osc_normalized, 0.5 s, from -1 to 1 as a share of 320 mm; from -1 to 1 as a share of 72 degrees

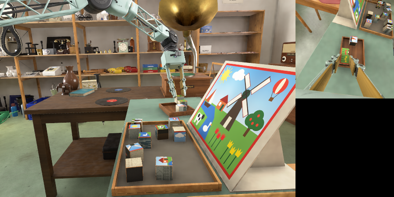R 958 410 82, 9 -49 -87, -98 -19 0, 39. Camera 760 -625 307, 2 97 -24, 100 -3 -3

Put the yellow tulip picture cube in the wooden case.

[0.005, 0.009, -0.050, 0.000, 0.000, 0.000, 0.67]
